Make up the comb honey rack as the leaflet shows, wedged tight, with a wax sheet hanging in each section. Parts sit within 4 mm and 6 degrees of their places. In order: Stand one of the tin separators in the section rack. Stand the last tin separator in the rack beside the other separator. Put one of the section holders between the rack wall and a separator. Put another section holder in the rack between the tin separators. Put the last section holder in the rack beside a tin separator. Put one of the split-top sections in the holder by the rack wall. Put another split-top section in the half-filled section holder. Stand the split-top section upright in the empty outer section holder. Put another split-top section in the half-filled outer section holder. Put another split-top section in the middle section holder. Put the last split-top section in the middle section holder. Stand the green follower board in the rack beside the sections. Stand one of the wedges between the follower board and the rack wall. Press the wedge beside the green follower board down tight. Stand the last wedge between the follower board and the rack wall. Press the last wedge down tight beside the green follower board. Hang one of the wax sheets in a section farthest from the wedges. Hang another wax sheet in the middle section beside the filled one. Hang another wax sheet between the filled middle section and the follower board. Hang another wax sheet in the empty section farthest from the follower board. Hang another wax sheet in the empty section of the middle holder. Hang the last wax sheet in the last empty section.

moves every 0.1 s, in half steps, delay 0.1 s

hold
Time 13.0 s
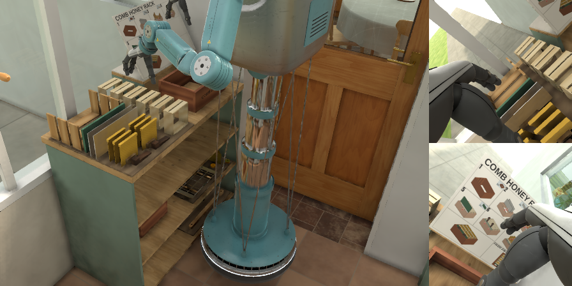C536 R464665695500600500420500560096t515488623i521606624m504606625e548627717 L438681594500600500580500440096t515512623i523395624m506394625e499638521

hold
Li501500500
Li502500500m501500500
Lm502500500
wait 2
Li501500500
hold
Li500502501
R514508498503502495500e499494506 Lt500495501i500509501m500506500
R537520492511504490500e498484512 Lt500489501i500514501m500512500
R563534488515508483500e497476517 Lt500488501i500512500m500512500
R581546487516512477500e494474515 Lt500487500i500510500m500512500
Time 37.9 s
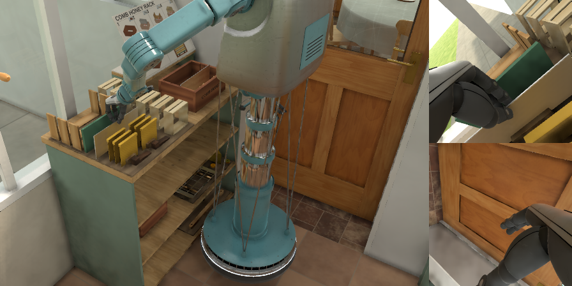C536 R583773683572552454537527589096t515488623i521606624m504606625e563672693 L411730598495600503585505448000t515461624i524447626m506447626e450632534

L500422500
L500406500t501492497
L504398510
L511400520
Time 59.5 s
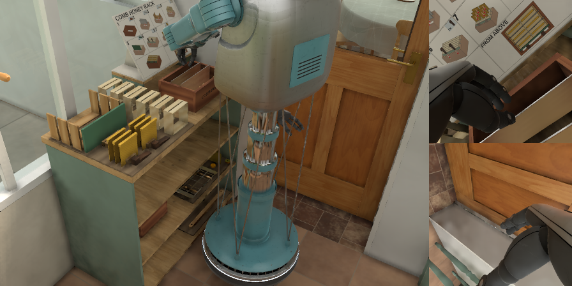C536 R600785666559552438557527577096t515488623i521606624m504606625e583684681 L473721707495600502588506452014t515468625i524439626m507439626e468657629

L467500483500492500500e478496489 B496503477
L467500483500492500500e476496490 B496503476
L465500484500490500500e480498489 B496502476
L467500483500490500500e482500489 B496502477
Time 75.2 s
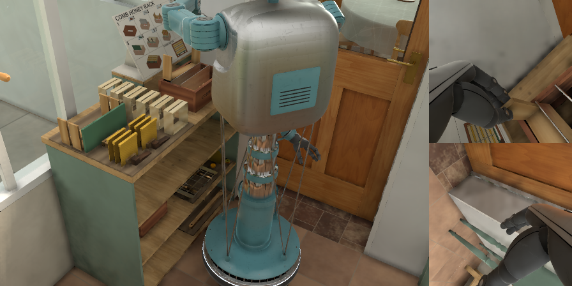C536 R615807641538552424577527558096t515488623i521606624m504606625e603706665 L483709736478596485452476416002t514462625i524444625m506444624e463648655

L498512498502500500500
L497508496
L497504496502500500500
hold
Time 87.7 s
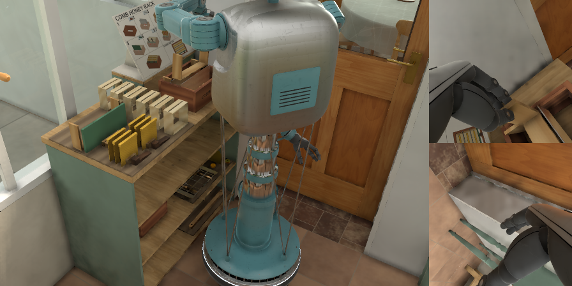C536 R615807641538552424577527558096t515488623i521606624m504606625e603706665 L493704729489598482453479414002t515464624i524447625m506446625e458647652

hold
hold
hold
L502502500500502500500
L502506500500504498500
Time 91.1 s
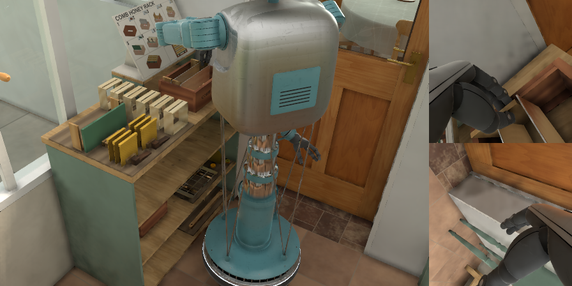C536 R615807641538552424577527558096t515488623i521606624m504606625e603706664 L492729728493599488451486414010t515468624i524444625m507442625e458662648

Lt500499500
Li499494501
Lt500499500i500496501
Li500497501
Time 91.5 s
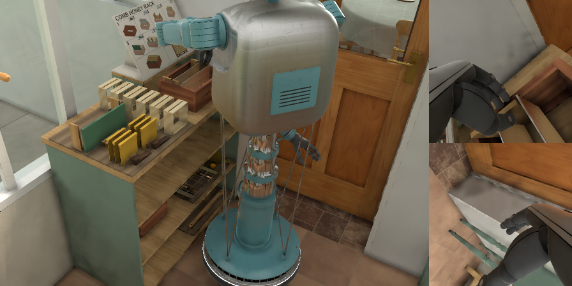C536 R615807641538552424577527558096t515488623i521606624m504606625e603706664 L492729728493599488451486414018t515470624i523435625m507438625e458662648

Li500498501
hold
L500498500t500501500i501497501m499498500
L500478500
L493456495i501498501e475472496
L468460469502500500500i500502500e443474473
L442482441502500500500i500503499e418484443
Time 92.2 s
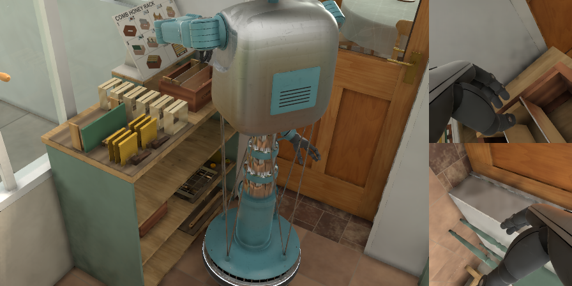C536 R615807641538552424577527558096t515488623i521606624m504606625e603706665 L492725727493599488451486414021t515470624i524432626m506436625e455659648

L427494427504500497500
L425496425i500502500
L426498423502502498500
L426500423
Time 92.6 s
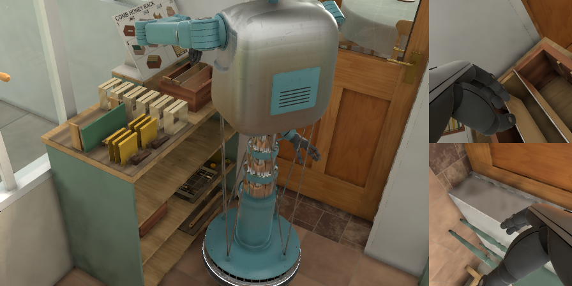C536 R615807641539552424577527558096t515488623i521606624m504606625e603706665 L478722713493599491451489414020t515470624i524435625m506436625e438657634

L424500423502500498500
L425498425502500498500
L427500425502500498500e460484415
L427498425
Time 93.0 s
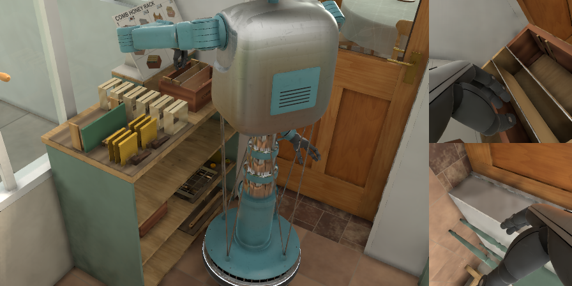C536 R615807641538552424577527558096t515488623i521606624m504606625e603706665 L462722697495600493450491414019t515470624i524436625m506436625e426656615

L425498425502502498500
L425500425
L426500423502500498500
L427498425502500498500
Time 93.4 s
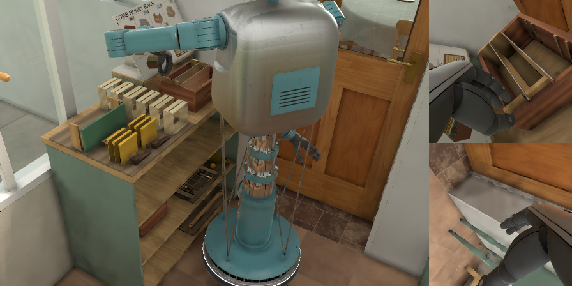C536 R615807641539552424577527558096t515488623i521606624m504606625e603706665 L446721681496600495449494414019t515470624i524436625m506436625e420652596

L425498425
L425500425502500498500
L426500423
L425498425502502498500
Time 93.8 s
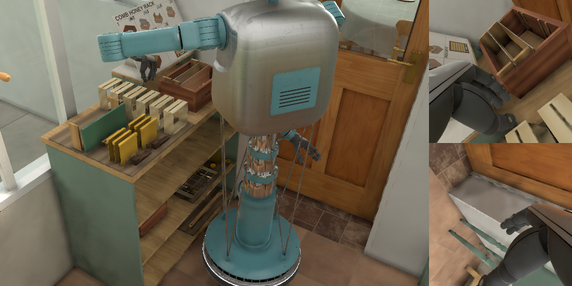C536 R615807641538552424577527558096t515488623i521606624m504606625e603706665 L431721664498600497449496414019t515470624i524436625m506436625e419648579

L425498425502502498500
L425500425
L427502425502500500500
L429504429
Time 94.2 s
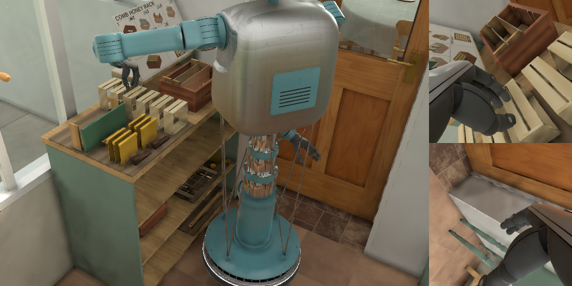C536 R615807641538552424577527558096t515488623i521606624m504606625e603706665 L415721648499600498449498414019t515470624i524436625m506436625e420644568

L444508442502502500500
L459510458
L478508477500500500500
hold
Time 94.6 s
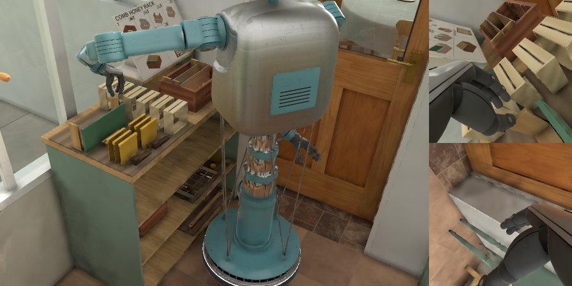C536 R615807641538552424577527558096t515488623i521606624m504606625e603706665 L402722636499600500448500414019t515470624i524436625m506436625e422642563

L500500500
hold
hold
hold
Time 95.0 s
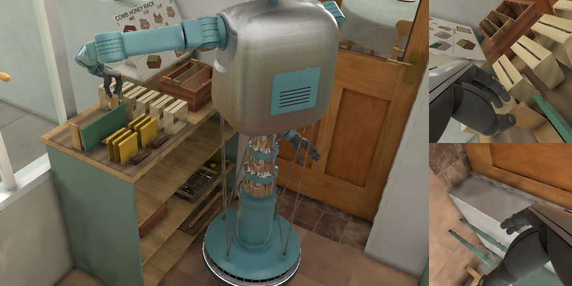C536 R615807641538552424577527558096t515488623i521606624m504606625e603706665 L402722634499600500448500414019t515470624i524436625m506436625e422642563

L500516502
L501530504500500498500
L502536502
L502530500
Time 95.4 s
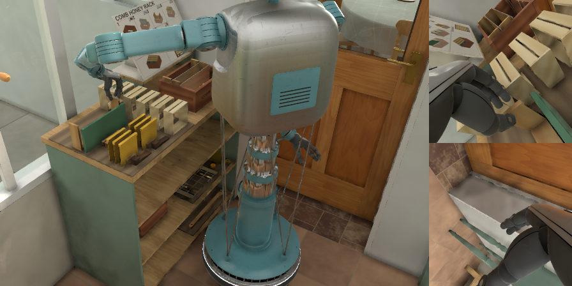C536 R615807641538552424577527558096t515488623i521606624m504606625e603706665 L402726635500600500448500414019t515470624i524436625m506436625e421643565

L500518500
hold
hold
Lt500498500i500503500m500502500
Lt500496500i500505500m500504500
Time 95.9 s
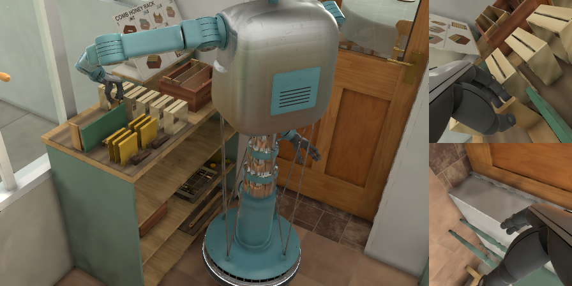C536 R615807641538552424577527558096t515488623i521606624m504606625e603706665 L402730635500600500448500414019t515470624i524436625m506436625e421645566

Li500506500m500504500
Lt500496500i500506500m500504500
Lt500496500i500506500m500504500
Li500506499m500504500
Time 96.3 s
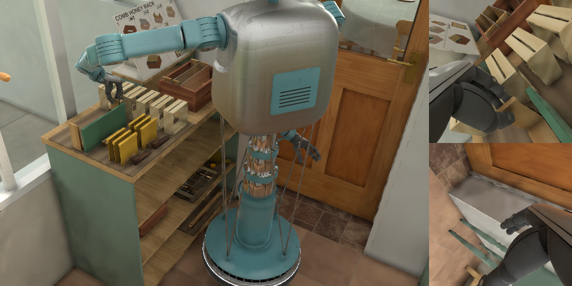C536 R615807641538552424577527558096t515488623i521606624m504606625e603706665 L402730635500600500448500414010t515466624i524442626m506440625e421645566

Lt500496500i500502499m500504500
Lt500501500m500504500
Li499500500m500505500
Lt500494498i499504499m500501499
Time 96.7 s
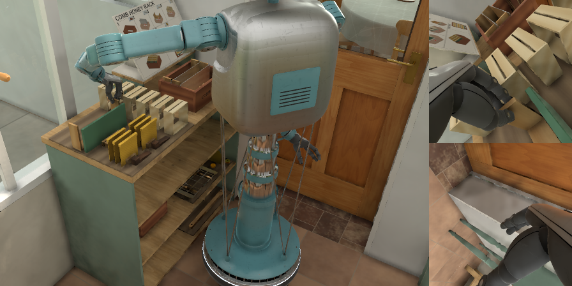C536 R615807641538552424577527558096t515488623i521606624m504606625e603706665 L402729635500600500448500414005t515465625i525444625m506444625e421645566

Lt501483495i498508498m500504497
Lt502475491i497511496m500508495
Lt503476490i497511495m499509495
Lt503477491i497513495m499510495
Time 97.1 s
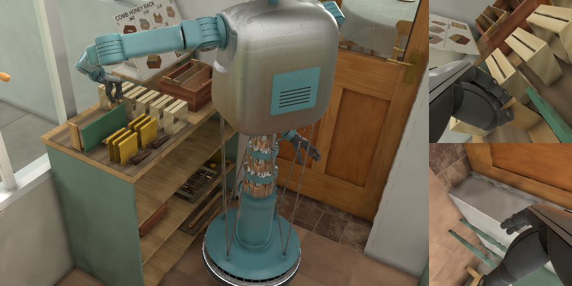C536 R615807641538552424577527558096t515488623i521606624m504606625e603706665 L402730635500600500448500414003t515463624i524445626m507445625e421645566

hold
hold
L500498500498500500500
L502492502493500505500
L503482504487500508500
